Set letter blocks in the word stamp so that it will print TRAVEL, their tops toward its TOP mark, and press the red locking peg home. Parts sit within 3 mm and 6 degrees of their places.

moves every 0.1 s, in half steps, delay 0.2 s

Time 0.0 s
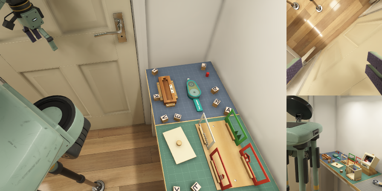C554 R394600397500600500419500558120e358577324

hold
B500499495
B500496481
B501492463
B501488447
B501487440
B500487440
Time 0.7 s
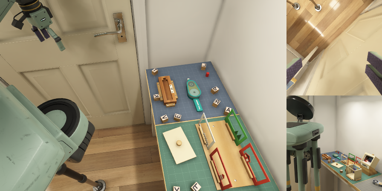C554 R410600396500600500424500565120e368577327

B500489446
B500491459
B501495476
hold
hold
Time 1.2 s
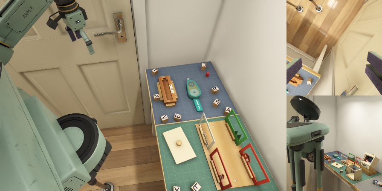C554 R439600390500600500437500577120e385577329

hold
hold
hold
hold
R523510494500514500460e504484495
R551524486500528500460e508482501
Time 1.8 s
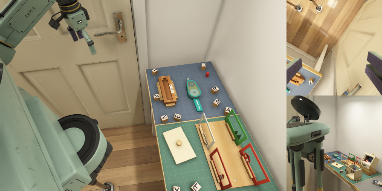C554 R439600391500600500436500577120e385577329

R581536479500544500460e515498521
R600546475500556500460e522518545
R611552480500564500460e532528563
R612554492500564500460e543528570
R608554514499566498460e555508567
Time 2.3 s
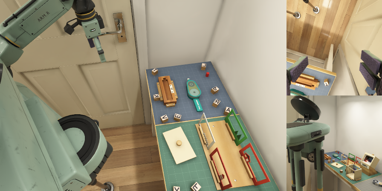C554 R457608386499600500467500594093e390578337

R605554534499566498466e566500566
R604554546500566497500e576514573
R603556552502566499500e580532575
R604556554502568499500e585538572
R599554550502566499500e586538562
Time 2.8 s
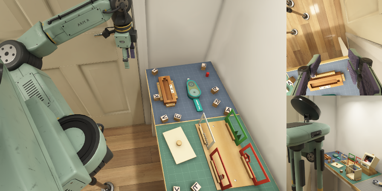C554 R485622392500600499526501596048e408582356

R588550545502558499500e579532549
R571546538502546499500
R546538526502530499500
R526532516502516499500
R509518509502508499500
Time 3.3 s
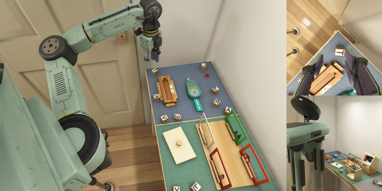C554 R507636403499600499570501571046e427590368

R502508503
R498500501502500499500
hold
R498502501
R498524497
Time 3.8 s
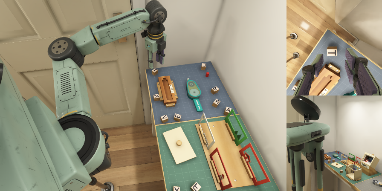C554 R509639405500600500574500567046e428592369

R494548492500498500493e487520499
R495554493e487522499
R498544497e490520500
R499524498
hold
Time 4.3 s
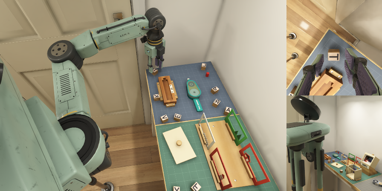C554 R509648404500600500573500568039e426596369

R500500500
R500498500500500500477
hold
R500500500
hold
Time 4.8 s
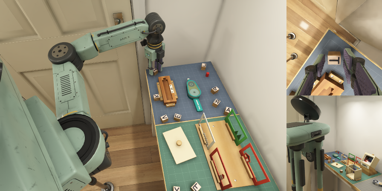C554 R508650404500600500573500568035e426597369

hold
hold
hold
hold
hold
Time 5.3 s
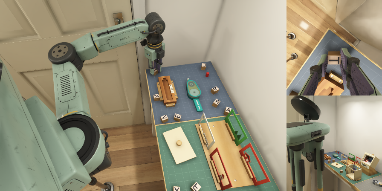C554 R508650404500600500573500568025e426597369

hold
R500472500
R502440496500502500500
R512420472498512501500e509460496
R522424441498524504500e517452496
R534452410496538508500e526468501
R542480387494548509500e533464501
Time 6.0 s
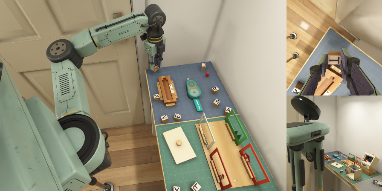C554 R510638400500600500577501564026e427590368

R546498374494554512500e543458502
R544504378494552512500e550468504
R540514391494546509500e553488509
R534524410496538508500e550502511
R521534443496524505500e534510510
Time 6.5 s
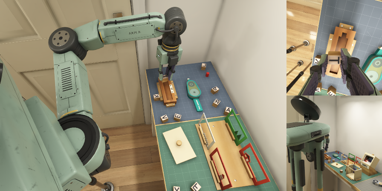C554 R521634370490599499596510525025e438582369

R510538476e516518508
R503526493
R502510499500500500500
hold
hold
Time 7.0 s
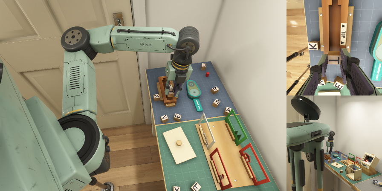C554 R524641360486599498598514511025e443584371

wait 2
R500502500
R497506500
R496510498
R498512497
R499512498
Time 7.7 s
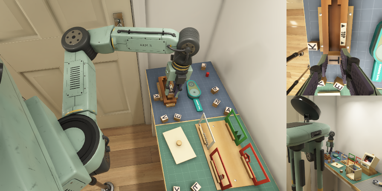C554 R524641360486599499598514511025e443585371

R499510498
R500506497500500497500
R500504497501500492500
R497504500502500482500
R493504500503500476500
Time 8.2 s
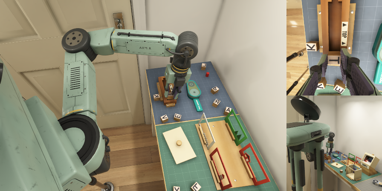C554 R524644359487599499599513511025e441587371

R494506499502500482500
R499508498
R500508497
R499508498
hold
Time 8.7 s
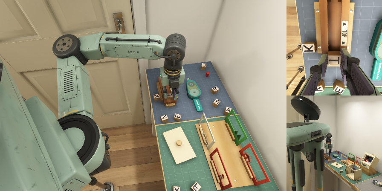C554 R523645359500600500599500511025e433591370

R500502500
hold
hold
R500500500500500500510
R500500500500500500509
hold
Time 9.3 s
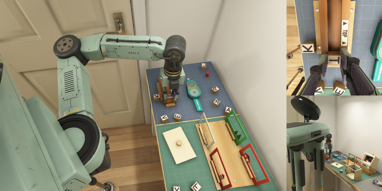C554 R523646359500600500599500511026e433591370

hold
hold
hold
R504474499500498500512e505480497
R513450498500494500500e517466496
R553446492500478500500e556458502
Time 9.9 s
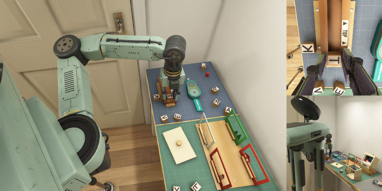C554 R523645359500600500599500512034e433590370

R594466487500462500500e599462508
R620484483500452500500e622466507
R624494481500448500500e625476500
R630498479500446500500e629482492
R628502480502446499500e626488484
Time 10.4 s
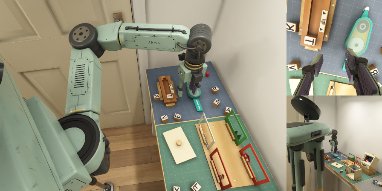C554 R546636356500600500590500543046e457581371

R613508483500452497500e607496481
R594512487500460497500e587502480
R561522493500474497500
R532526497502488499500
R512522499502496499500
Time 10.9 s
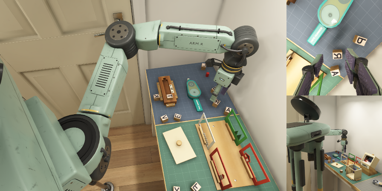C554 R572639351499600500568501574046e483580366

hold
hold
hold
hold
hold
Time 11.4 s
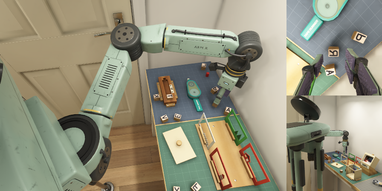C554 R574641351500600500566500575046e485581366

R498522501
R497542500500502500493
R497546500
R498534501e498510504
R498520501
hold
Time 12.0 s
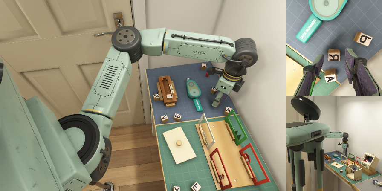C554 R574649351500600500567500574039e485585367

hold
R500500500500500500477
hold
hold
hold
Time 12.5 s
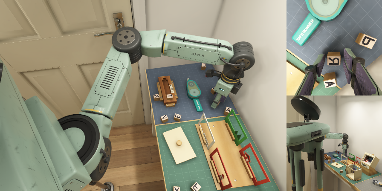C554 R573650352500600500567500574035e485585367

hold
hold
hold
hold
hold
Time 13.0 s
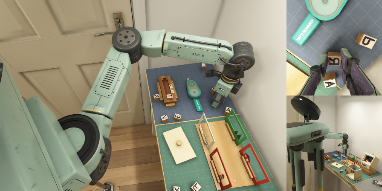C554 R573650352500600500567500574025e485585367

hold
R500474500
R497446500500502500500
R479422505498508501500e479464495
R455418512497518502500e460462499
R420442522496532505500e431478510
R396478530496544508500e412500518
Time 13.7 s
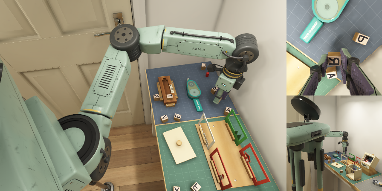C554 R571638352500600500570500571025e480579367

R382498534494550509500e402510518
R377502533493552510500e399512513
R375502535495552511500
R384506533498548511500
R402522528498540511500e424520500
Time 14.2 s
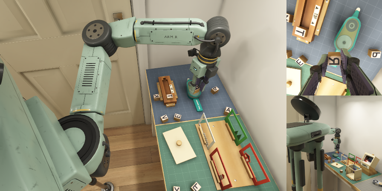C554 R543633360494600497592507538025e454581370

R425536522499532508500e443522499
R456544511499518506500e467522502
R483538504500506503500e488520504
R497522500e500510503
R500510500
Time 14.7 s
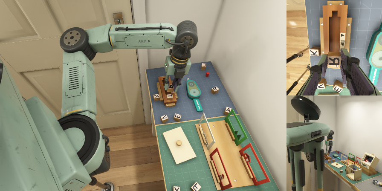C554 R523640366487599499598513511025e441586371

hold
hold
R500502500
R500506497
R499510496
R499510496
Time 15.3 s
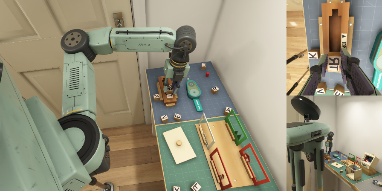C554 R523643366486599499598514511025e441587371

R500508497499500498500
R502504499499500496500
R500504500501500487500
R496504498504500478500
R496506498504500478500
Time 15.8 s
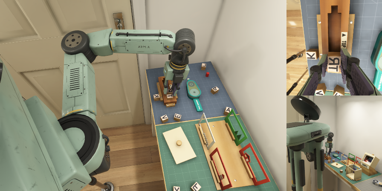C554 R523645365488599499599512511025e439589371

R499508498
R499510498
R500510497
hold
R500502500
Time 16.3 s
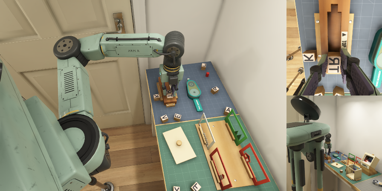C554 R522646364500600501599500511025e433593370

Re496494498
hold
hold
R500500500500500500510
R500500500500500500509
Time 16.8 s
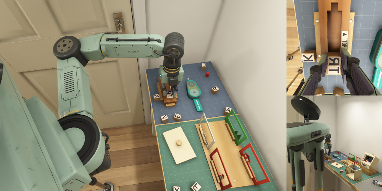C554 R522647364500600501599500511025e432592370

hold
hold
hold
hold
R502472499
R510444497499496498500
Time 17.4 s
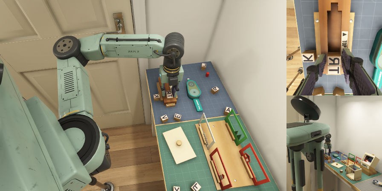C554 R522647364500600501599500511034e432592370

R547434484494478499500e544462503
R587444468489458498500e583456507
R616460457488448496500e606464508
R624472454487442495500e608474504
R627478454487440492500e606480498
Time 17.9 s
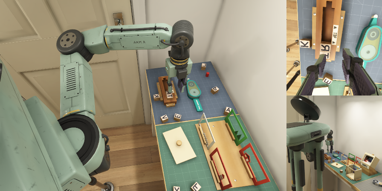C554 R535634360502600496595500530034e447584371

R625480455489442491500e597482492
R627480454490442490500e597482485
R622484455492442489500e588484482
R606506459492450489500e572494484
R581530465495462489500
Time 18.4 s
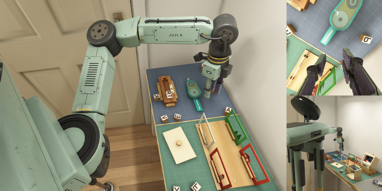C554 R567628348512599489567500574034e474578368

R544544479498478494500
R517542490499492496500
R503528498
hold
hold
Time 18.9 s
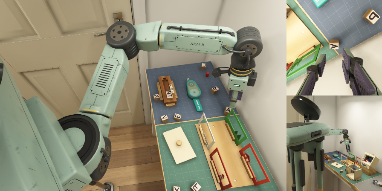C554 R582636341519597489548500588034e481581367

hold
hold
hold
R498500501
hold
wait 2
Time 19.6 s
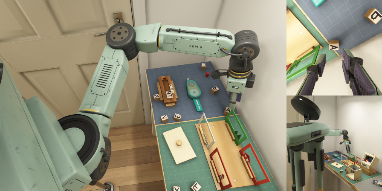C554 R582636341520597489548500588034e481582367

R500514500
R500526500
R500534500e500510503
R500532500
R500530500
R500532500
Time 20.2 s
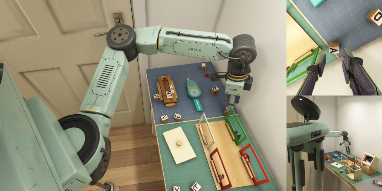C554 R582642341520597489548500588034e481584368

R500532500
R499526498
R497514500
R498506501
hold
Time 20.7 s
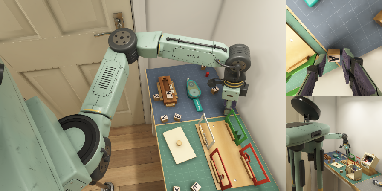C554 R581649341520597489548500588034e481588369

R500500500500500500482
hold
hold
hold
hold
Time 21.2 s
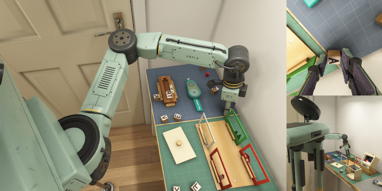C554 R581649341520597489548500588026e481588369

hold
hold
hold
R500474500e499482496
R498448501500502500500e497468492
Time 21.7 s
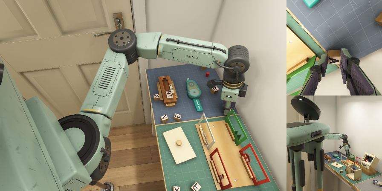C554 R581649341520597489548500588025e481588369

R481426511498510501500
R456424524497520502500
R426450540495534503500
R401480551496546505500e422516518
R390498556495552506500e419526518
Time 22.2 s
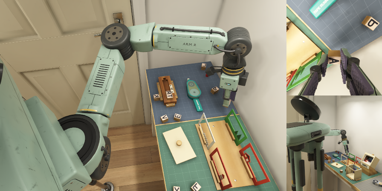C554 R573634346517597485560501580025e473583370

R388500557493554507500e423524513
R388502557494552509500e430524508
R388502560497552510500e436518503
R390504559497552510500e440518501
R393504556497552510500e442498494
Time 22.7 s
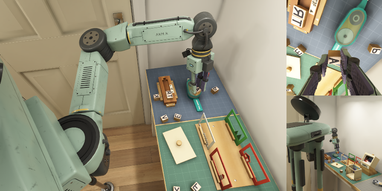C554 R544633361503597476589508544025e453589373

R409516548497544507500e450488491
R428528536499534506500e458496493
R458538520501520504500e477512499
R483536510e491516501
R495524503e498508501
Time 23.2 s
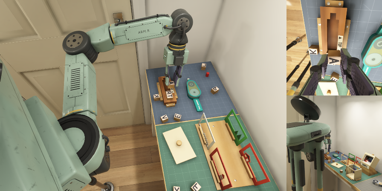C554 R523638372490597476598513512025e441590372

hold
R500500500500500500500
hold
hold
R500504497
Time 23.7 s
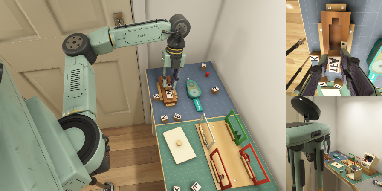C554 R523641372489597476598514511025e441591372

R499508496
R498512494
R499510496
R502506496500502497500
R502504499500502493500
